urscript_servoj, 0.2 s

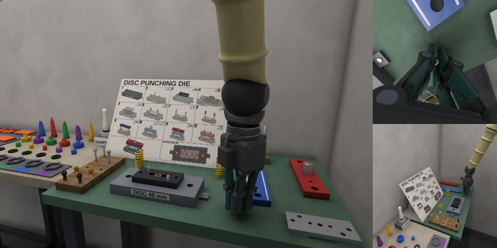R joints 156 18 -31 131 -8 -19 30, 466 -503 831, 1 0 -100, -85 -53 0, 6. Torso joints 521. Base. Camera 21 -429 1114, 97 8 -24, 8 -100 0
servoj([2.7287, 0.3223, -0.5378, 2.2847, -0.1336, -0.3353, 0.5191])
rq_move(241)
set_torso([0.521])
set_base([0.000, 0.000, 0.0000])

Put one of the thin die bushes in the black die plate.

servoj([2.7765, 0.2949, -0.5445, 2.2858, -0.1275, -0.3886, 0.5179])
rq_move(255)
set_base([0.000, 0.000, -0.0001])
